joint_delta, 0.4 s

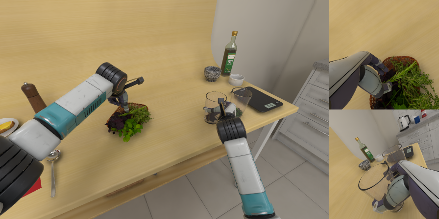R joints 3 12 22 115 -16 -52 103, 528 -471 81, 93 0 -37, 0 -100 0, 73, tips 15 5 122, 21 95 121, 4 90 123, -12 90 120, -28 89 104. L joints 74 -3 -65 54 33 -70 57, 689 -120 81, 0 -14 -99, -100 -2 0, 27, tips 15 -27 122, 24 -68 123, 6 -69 123, -9 -32 79, -18 -32 70. Torso joints 407. Camera 126 -38 470, 72 -35 -59, -43 -90 0

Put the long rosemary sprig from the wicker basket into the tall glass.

R499501502503502498499485t501518499i500493501m500494500r500500500l500500500 L505500481494512510509501t500500500i500500500m500500500r500500500l501500500 T498
